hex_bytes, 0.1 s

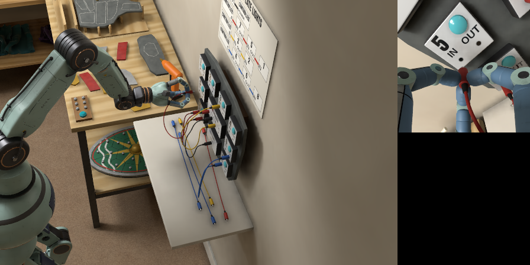R 38 1372 1448, 95 13 29, -5 96 -28, 8, tips 0 -12 132, 11 6 131, -9 5 132. Base. Camera 2425, 4 74 67, 100 -5 0

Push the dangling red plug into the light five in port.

8037FC82F800800800FFF800800800800800800800800800800800800
